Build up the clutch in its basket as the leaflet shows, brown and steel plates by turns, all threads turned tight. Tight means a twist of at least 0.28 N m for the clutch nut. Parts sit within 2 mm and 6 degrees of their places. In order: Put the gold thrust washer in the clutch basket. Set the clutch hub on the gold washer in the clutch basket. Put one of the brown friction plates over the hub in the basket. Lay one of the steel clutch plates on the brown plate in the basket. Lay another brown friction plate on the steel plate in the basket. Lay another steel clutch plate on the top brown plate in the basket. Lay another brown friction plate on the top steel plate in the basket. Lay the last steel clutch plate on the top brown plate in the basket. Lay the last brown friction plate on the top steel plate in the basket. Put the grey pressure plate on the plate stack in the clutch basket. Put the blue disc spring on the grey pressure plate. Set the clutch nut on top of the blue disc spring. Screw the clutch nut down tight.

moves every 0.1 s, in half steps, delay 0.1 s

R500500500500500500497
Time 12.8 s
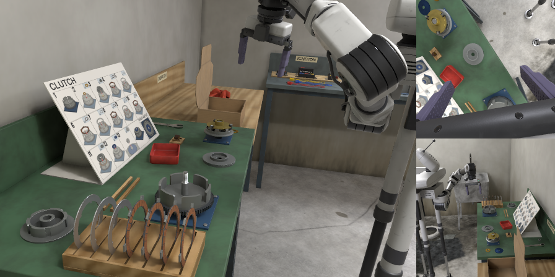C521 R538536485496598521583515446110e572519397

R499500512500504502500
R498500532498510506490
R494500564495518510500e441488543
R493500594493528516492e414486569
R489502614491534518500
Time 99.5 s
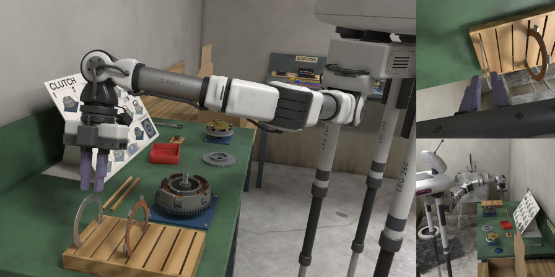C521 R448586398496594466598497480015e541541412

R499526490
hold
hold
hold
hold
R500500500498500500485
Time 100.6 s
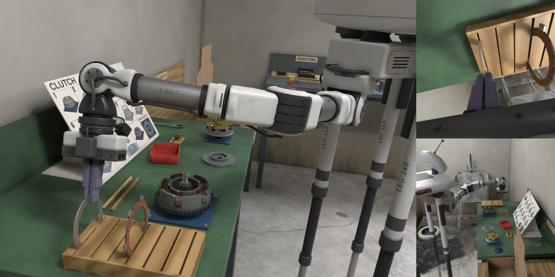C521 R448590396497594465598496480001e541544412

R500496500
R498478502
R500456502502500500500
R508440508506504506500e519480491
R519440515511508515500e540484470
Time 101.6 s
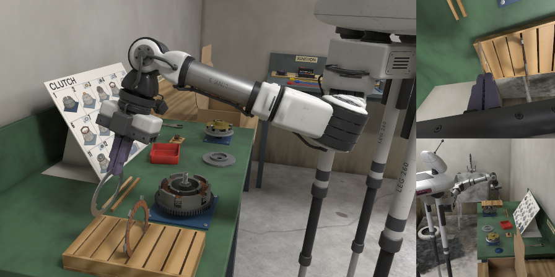C521 R459578404469594488591526468001e562545399

R568496542532524540500
R568494542534524542500
R568494542534524540500
R570494542534524540500
R570494542532524540500
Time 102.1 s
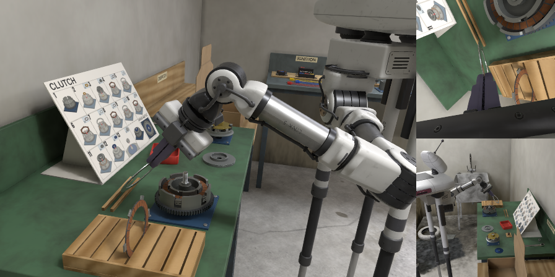C521 R476576414440577521568564464001e592568391

R570496540532524542500
R568500538532524542500
R562514534534524540500
R554528531532524540500
R545540527530522538500
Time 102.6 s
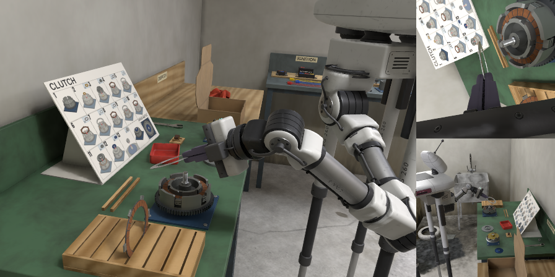C521 R493577423426542552534591475001e611600402

R535544522526518532500
R521546513517512521500
R510544507
R504530502502504502500
hold
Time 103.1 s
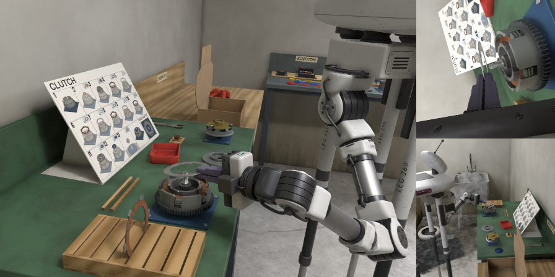C521 R500587427426519565513598487001e614623421

hold
hold
R494510500
R490522501500500498500
R492530502
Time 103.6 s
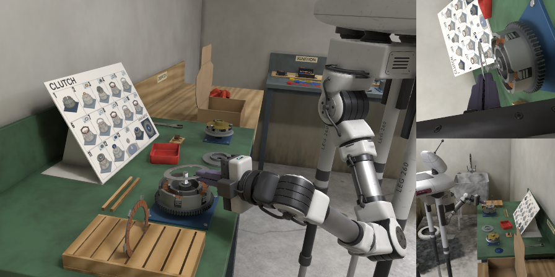C521 R499589427427519566514598487001e614624422

R496528500
R500524500
R500518500
R500512500
hold
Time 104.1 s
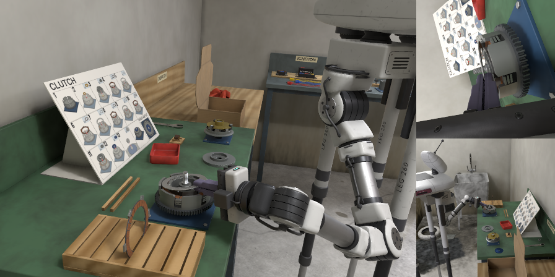C521 R498595428427519566514598487001e613627425

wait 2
R500498500500500500510
R500500500502500500507
hold
R500500500
hold
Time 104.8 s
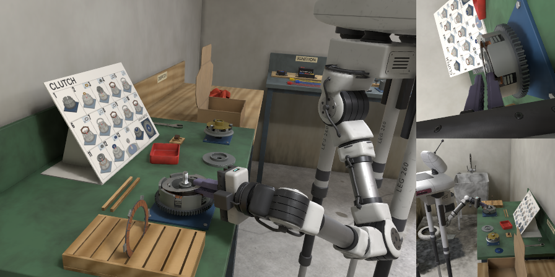C521 R498595428427518566514598488009e613627425

hold
R504498496
R513496491
R517496485
R519496481
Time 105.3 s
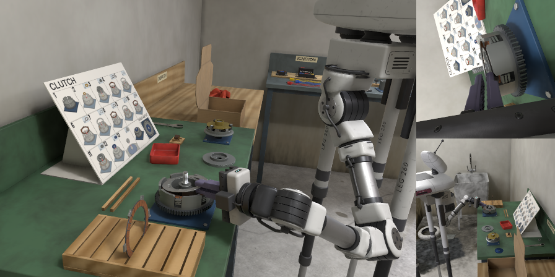C521 R500595426427519566514598488006e614627425

R519494483
R519496485
R513496489
R506498494
R502500498
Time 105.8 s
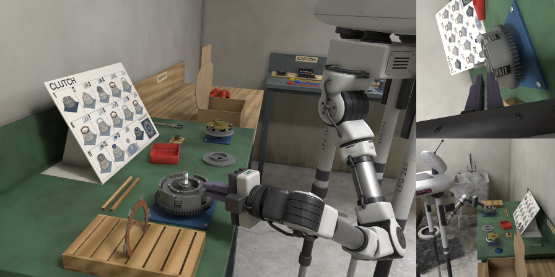C521 R504594423427519566514598488006e616626425

hold
hold
R496496498494498496503
R490490495488494491504
R484480491483486483500
R479474487477480477506
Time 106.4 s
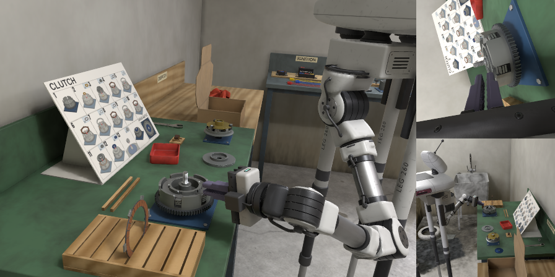C521 R503593422427523564517597485006e616624423

R477470485472478470500
R475468483468476468500
R473466480468476466500
R473468478468474466505
R473472476468474468500
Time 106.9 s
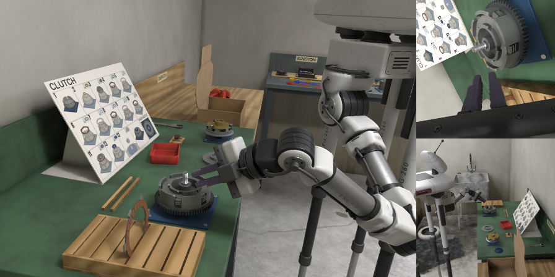C521 R497586418426555540545584468012e616604405

R471478476466474468500
R467486474468476468500
R464494472468476466500
R462500470468474466500
R460502468466474466503
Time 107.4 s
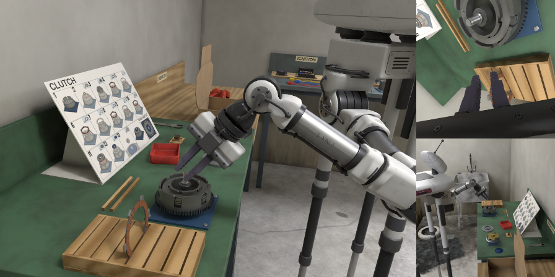C521 R490581411441581506573556460017e605574392

R460504468468474468500
R460502468468476468504e405420507
R462502470468476468500e401426516
R464500470466476466505e394432526
R466500472470476468500e404430532
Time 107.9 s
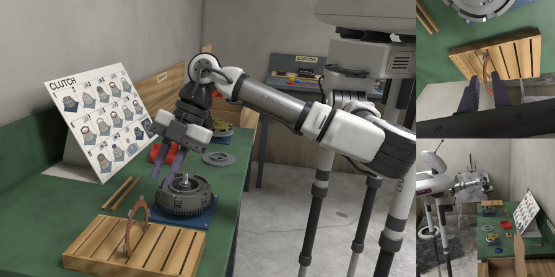C521 R479582403468590470592521467021e582552392

R469500476473480474500e420430535
R479508479481486483500e448452527
R489514481488492491500
R495514488
hold
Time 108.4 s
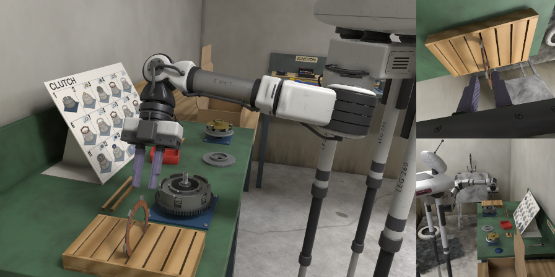C521 R473583397492585449598498480022e565539398

hold
hold
R500514492500502498496
R499524486500502498493
R499530484500502498500
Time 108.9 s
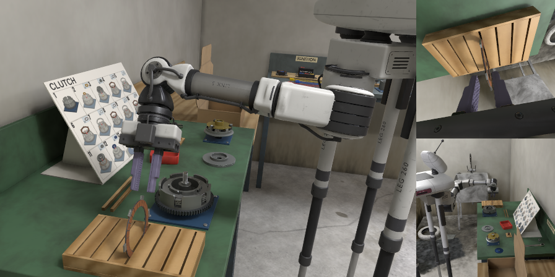C521 R473584396492585448598497480022e565539398

R499526486
R501516490
hold
hold
hold
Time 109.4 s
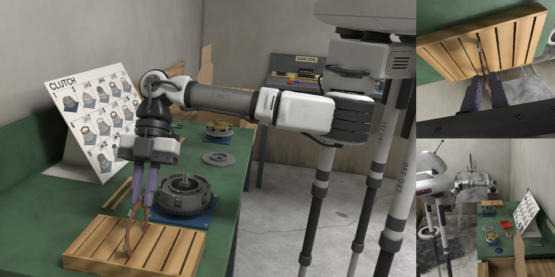C521 R473589393492585449598496479015e565542398

hold
hold
R500500500500500498485
hold
hold
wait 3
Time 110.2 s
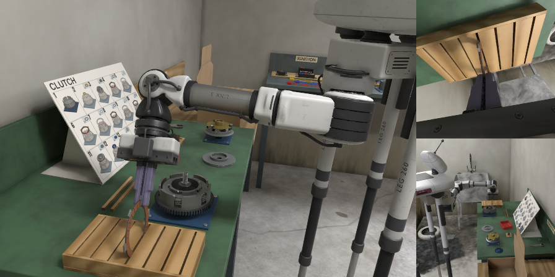C521 R473589393493585449598495479003e565542398

R500488502
R498470502
R498446502502502504500
R500426506506504508500
R505428514513510515500
R513446523523518523500
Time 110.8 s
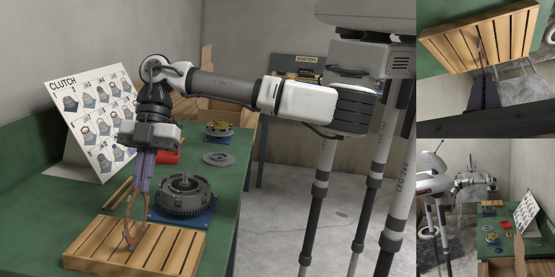C521 R472582394492586449598497478002e566537398

R522470531530524530500
R530486538532524534500e592560465
R536494542532524534500
R535498544534524534500
R537498544534526534500
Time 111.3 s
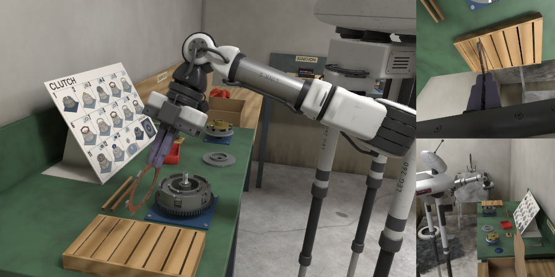C521 R478572402462589476589528464002e585546392

R537498546534526534500
R537498544534524534500
R537500544534524532500
R536506542534526532500
R532512538532526534500
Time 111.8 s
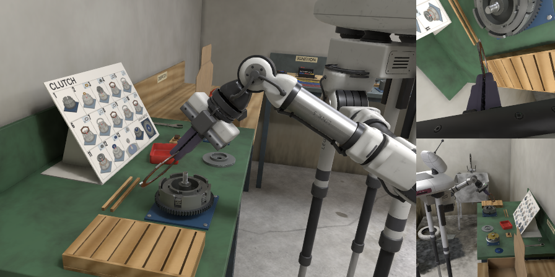C521 R488572413436576512567563460002e605570391

R530520534534524534500
R528528532534524534500
R526532530534524534500
R524536527532524534500
R525534525530524532500
